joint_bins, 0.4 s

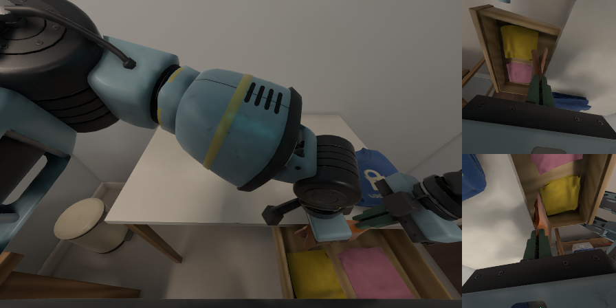R joints 94 89 -62 140 102 -74 -40, 334 -295 936, 7 34 -94, -100 2 -7, 4. L joints 141 -9 -104 102 100 -50 19, 331 -191 939, 4 -35 -94, 100 0 4, 3. Torso joints 386. Base. Head 0 46. Camera 202 0 1291, 70 0 -72, 0 -100 0

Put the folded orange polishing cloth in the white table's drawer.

105 129 107 125 91 162 121 13 103 121 116 126 84 128 148 14 127 128 128 128 128 128
